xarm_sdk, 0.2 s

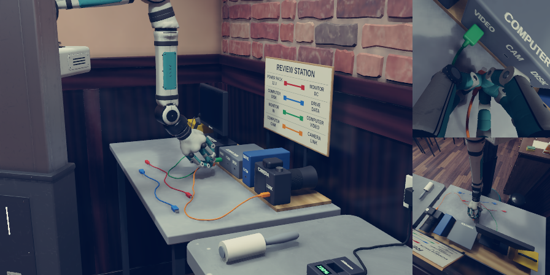R 388 -434 54, 45 -46 -76, -85 -48 -21, 5, tips 0 -8 142, 7 -2 141, 6 7 141, -3 13 144, -11 -9 144. Base. Camera -1182 -823 550, 94 24 -24, 25 -97 -1
arm.set_servo_cartesian([387.7, -434.5, 54.0, -164.6, -37.5, -70.4])
arm.set_gripper_position(27)
arm.move_thumb(0.0, -8.5, 141.9)
arm.move_index(7.4, -2.2, 140.9)
arm.move_middle(5.7, 7.5, 141.4)
arm.move_ring(-2.8, 13.4, 143.5)
arm.move_little(-11.0, -9.1, 144.1)
base.move(0.0, 0.0, 0.0)

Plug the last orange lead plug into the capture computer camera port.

arm.set_servo_cartesian([392.8, -444.0, 53.4, -164.0, -37.4, -80.0])
arm.set_gripper_position(71)
arm.move_thumb(0.0, 8.5, 129.2)
arm.move_index(-16.5, 5.1, 119.9)
arm.move_middle(-9.8, -13.5, 120.3)
arm.move_ring(10.9, -14.4, 118.5)
arm.move_little(18.0, 7.0, 118.1)
